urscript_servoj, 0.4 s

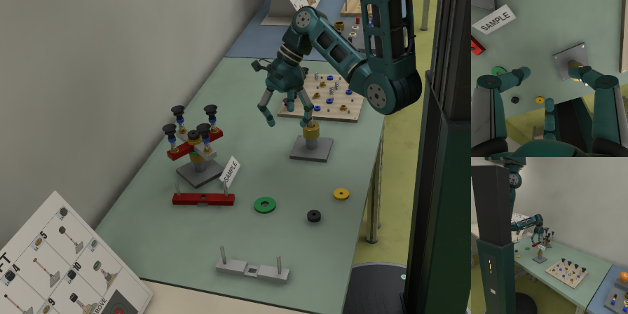R joints 52 -18 130 39 -98 115, 257 -119 147, 0 -1 -100, -92 -39 0, 72, tips 0 -45 152, 38 22 152, -39 22 152. Torso joints 813. Base. Camera 209 1030 877, 14 -80 -59, -99 -8 -12
servoj([0.9120, -0.3124, 2.2706, 0.6734, -1.7091, 2.0042])
rq_move(130)
set_thumb([0.000, -0.045, 0.152])
set_index([0.038, 0.022, 0.152])
set_middle([-0.039, 0.022, 0.152])
set_torso([0.813])
set_base([0.000, 0.000, 0.0000])

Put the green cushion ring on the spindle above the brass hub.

servoj([0.4640, -0.3077, 2.1648, 0.6599, -1.5949, 1.9825])
rq_move(129)
set_thumb([0.000, -0.044, 0.152])
set_base([0.000, 0.000, -0.0002])
